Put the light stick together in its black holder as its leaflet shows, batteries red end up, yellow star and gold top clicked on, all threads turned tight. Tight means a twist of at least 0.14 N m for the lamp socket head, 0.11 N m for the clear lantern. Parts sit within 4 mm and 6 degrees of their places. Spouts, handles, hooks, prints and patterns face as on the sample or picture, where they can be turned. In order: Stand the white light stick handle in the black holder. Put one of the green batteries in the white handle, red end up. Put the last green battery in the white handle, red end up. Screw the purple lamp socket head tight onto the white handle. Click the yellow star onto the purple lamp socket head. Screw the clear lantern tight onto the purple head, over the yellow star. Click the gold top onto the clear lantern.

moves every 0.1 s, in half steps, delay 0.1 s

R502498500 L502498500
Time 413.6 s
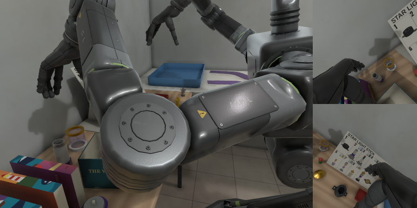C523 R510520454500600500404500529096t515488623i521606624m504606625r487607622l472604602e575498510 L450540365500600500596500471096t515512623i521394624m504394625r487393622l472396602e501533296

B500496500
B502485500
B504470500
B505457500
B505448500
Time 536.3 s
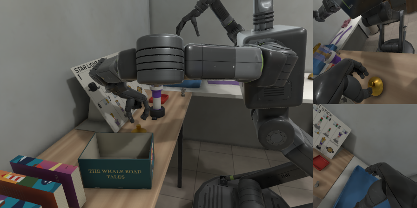C523 R550520551500600500404500529096t515488623i521606624m504606625r487607622l472604602e627523566 L484586415500600500417500445032t515477625i523430625m506430625r490460566l479460560e507519346

L500532500
L502522500
L502510498
L502502498
hold
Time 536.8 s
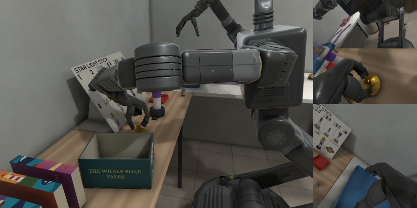C523 R550520551500600500404500529096t515488623i521606624m504606625r487607622l472604602e627523566 L484593416500600500417500445032t515477625i523430625m506430625r490460566l479460560e506522347

hold
Lt500494500i500504501m500504501
hold
Lt500494500i500505500m500505500
Lt500495500i500507500m500506500
Lt500496500i500507500m500506500
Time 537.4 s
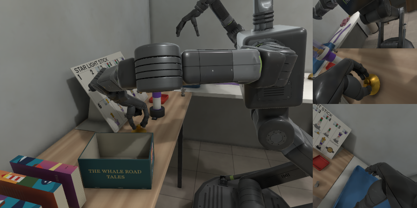C523 R550520551500600500404500529096t515488623i521606624m504606625r487607622l472604602e627523566 L484593416500600500417500445021t515470625i523435626m506435625r490460566l479460560e506523347

Lt500495500i500507500m500505500
Lt500495500i500507500m500506500
Lt500500499i500502499m500506500
Lt500498499i500503498m500501499
Lt501488497i499507498m500503498r500500499l500500499
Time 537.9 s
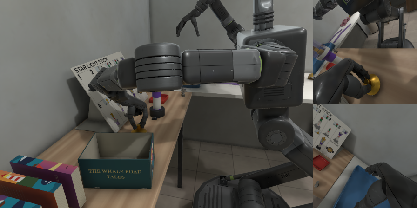C523 R550520551500600500404500529096t515488623i521606624m504606625r487607622l472604602e627523566 L484593416500600500417500445011t515468625i524441627m506442626r490460566l479460560e506522347

Lt502481495i499509498m500505497r500500497l501500497
Lt502481494i498510497m500507497
Lt502483494i498510496r500500497l501500497
L502496498t502483494i497511496r500500497
L502488498m499508496r500500497l500500498e500486504
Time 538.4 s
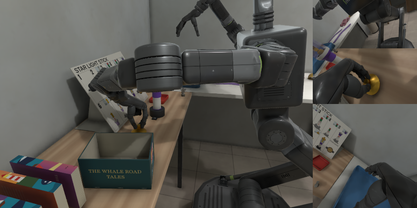C523 R550520551500600500404500529096t515488623i521606624m504606625r487607622l472604602e627523566 L484593416500600500417500445009t515466624i525442626m507442625r490460562l479460556e506523347

L500476498t503482494r500500497l500500498e502484500
L500458498l500500498e502480500
L502438498t503481494r500499497l500499498
L502418500500500500500t503481493l500499498
L502404498i498512495l500499498e508460498
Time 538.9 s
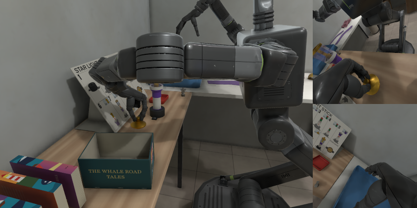C523 R550520551500600500404500529096t515488623i521606624m504606625r487607622l472604602e628523566 L484583416500600500417500445009t515466625i524442626m506442625r490459558l479460553e507518346

L500394498t503480493m500508496r500499499e510454500
L500392500m500509496l500499499e510456502
L504396506500498500500t503479493r499499499e512458505
L509396514500494498500e510458510
L517400531500488498500t504478492i496512496r500499499
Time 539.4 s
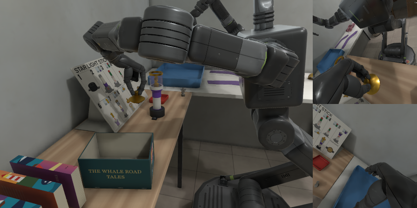C523 R550520551500600500404500529096t515488623i521606624m504606625r487607622l472604602e628523566 L484555417500600500417500444008t515466625i525443626m507442625r490458556l478458551e509507346

L524410549500482500500m499510495e501474520
L531426563500476500500i496513495e495488522
L537446574502472498500e493496522
L537462580502470498500
L538470584502468500500e495490528
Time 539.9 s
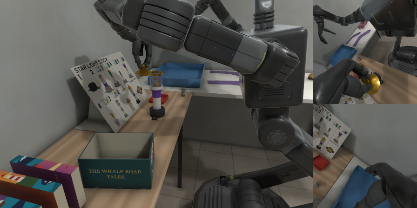C523 R550520551500600500404500529096t515488623i521606624m504606625r487607622l472604602e628522566 L492536433501600501430501428008t515466625i524442626m507442625r490457556l478458551e510501351

L538470582502468500500
L541474580502470498500
L535488572502472498500
L528516555502478500500e501486522
L515532531502488500500e500496510
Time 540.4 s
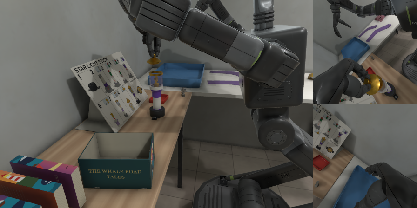C523 R550520551500600500404500529096t515488623i521606624m504606625r487607622l472604602e628523566 L500531453501600501450502413008t515466625i524442626m507442625r490457556l478458551e509496360

L508536510
L502524498502498500500
L500510496
hold
hold
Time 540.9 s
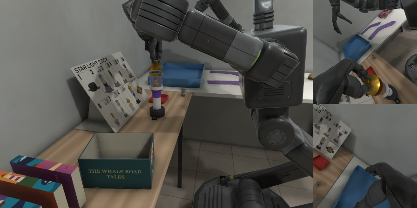C523 R550520551500600500404500529096t515488623i521606624m504606625r487607622l472604602e627522566 L502538457501600502456503410008t515466625i524442626m507442625r490457556l478458551e508497361

L502506500498500500500
L500514500496500500500
L500518498
L500516498
L502514496
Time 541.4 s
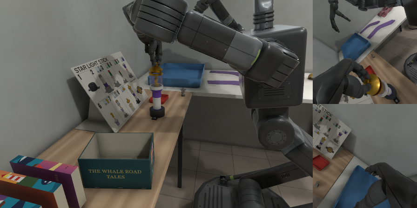C523 R550520551500600500404500529096t515488623i521606624m504606625r487607622l472604602e628523566 L502541457501600501455501410008t515466625i524442626m507442625r490457556l478458551e508497362

L502512496
hold
L500502498
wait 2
L502504498
L502510498
L500514498
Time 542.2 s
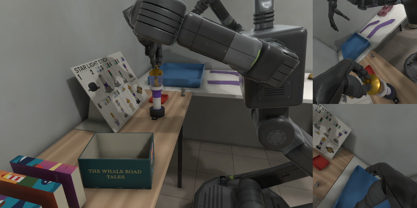C523 R550520551500600500404500529096t515488623i521606624m504606625r487607622l472604602e628522566 L502543457501600501456501410008t515466625i524442626m507442625r490457556l478458551e507499362

L500518496
L500522496
L500526496498502500500t504477491m499509496
L500526498t503477491
L500522498
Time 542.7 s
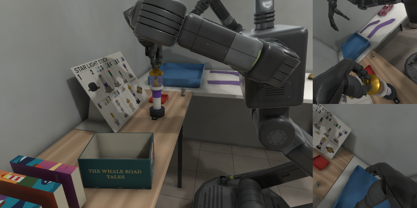C523 R550520551500600500404500529096t515488623i521606624m504606625r487607622l472604602e628522566 L502544457501600502455502410008t515466624i524442626m506443625r490457556l478458551e507500362

L500514496e500498504
L498506496e502494502
L498496498
L500490498
L502488498
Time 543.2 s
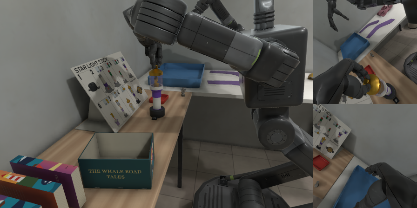C523 R550520551500600500404500529096t515488623i521606624m504606625r487607622l472604602e628522566 L502544457501600500455501411008t514466624i524442626m506443625r490457556l478458551e507498362

hold
hold
hold
hold
L500502496
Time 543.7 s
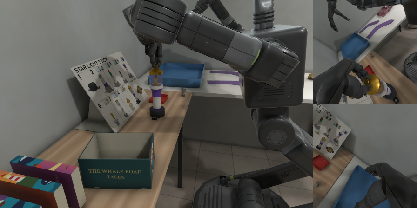C523 R550520551500600500404500529096t515488623i521606624m504606625r487607622l472604602e628522566 L502543457501600500455501411008t514466624i524442626m506443625r490457556l478458551e507498362

L500506496t502483495i498510497m500508497
L502504498500498500500t501494499i500503499m500503499
L502498498t500501500i500499500m500499500
Lm500498500
L500498498500498500500t500501500i499498500m500498500
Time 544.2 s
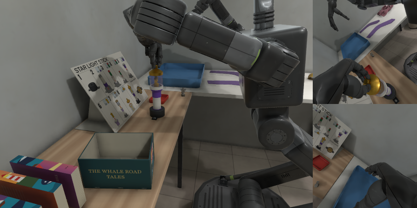C523 R550520551500600500404500529096t515488623i521606624m504606625r487607622l472604602e628522566 L502543457501600500456501410011t514467625i524441626m506442625r490457556l478458551e507498362

L500496498t500502500i499498500m500498500
L502494498500498500500
L502484496t500506499i500492499m500493499r500501502l500501502
L502470496t501511499i500488499m500488500r500501504l501502503
L504452490t501515499i501484499m500484500r500503505l501502505e510478500
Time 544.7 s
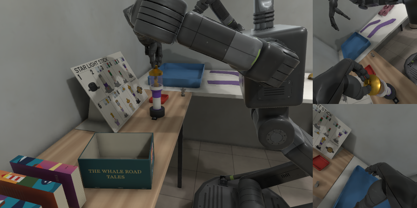C523 R550520551500600500404500529096t515488623i521606624m504606625r487607622l472604602e628522566 L502542457501600500457501410018t514471625i523437626m506438625r490458556l478459551e508498362

L513442481t501517500i500484500m500483500r500501506e517472489
L530456453t500511500i500489500e522480457
L547478426r500499503l500500502
L558492410r500500502
L558498410500500502500r500500502l500500502
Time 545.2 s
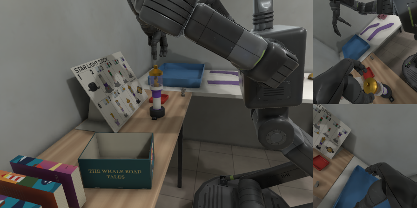C523 R550520551500600500404500529096t515488623i521606624m504606625r487607622l472604602e627523566 L508532448501600500457501410059t515490624i523416625m506416625r490459564l479461557e512493353

L558500410l500500502e542510414
L556498414e546512418
L551498422e541520430
L543500432e537522442
L530500449
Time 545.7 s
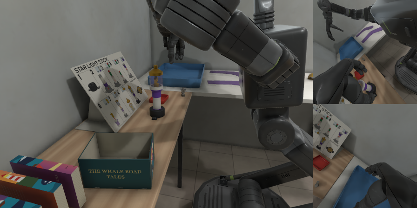C523 R550520551500600500404500529096t515488623i521606624m504606625r487607622l472604602e628523566 L522532426500600501457501410060t515491624i523416625m506416625r490459566l478461559e523497330

L519498469
L511498484
hold
hold
hold
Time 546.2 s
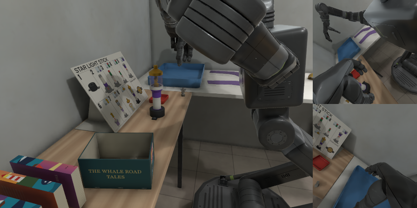C523 R550520551500600500404500529096t515488623i521606624m504606625r487607622l472604602e628523566 L527532418500600500457500410060t515491624i523416625m506416625r490459566l478461559e528500324

L500500498
hold
L498502498
hold
hold
hold
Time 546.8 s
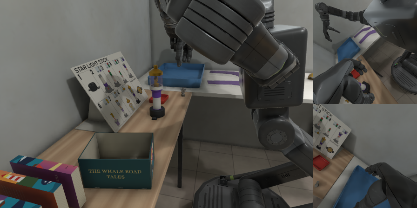C523 R550520551500600500404500529096t515488623i521606624m504606625r487607622l472604602e628523566 L527532418500600500457500410060t515491624i523416625m506416625r490459566l478461559e527500324

hold
hold
hold
hold
hold
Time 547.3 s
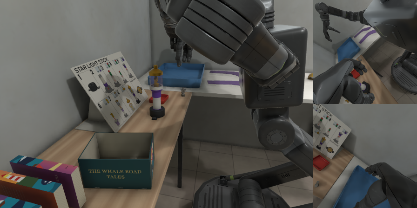C523 R550520551500600500404500529096t515488623i521606624m504606625r487607622l472604602e628523566 L527532418500600500457500410060t515491624i523416625m506416625r490459566l478461559e527500324

hold
hold
hold
hold
hold
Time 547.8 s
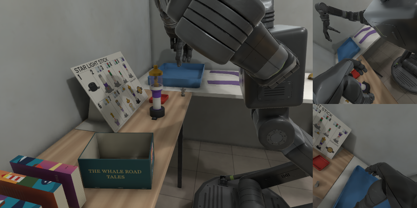C523 R550520551500600500404500529096t515488623i521606624m504606625r487607622l472604602e628523566 L527532418500600500457500410060t515491624i523416625m506416625r490459566l478461559e527500324

done
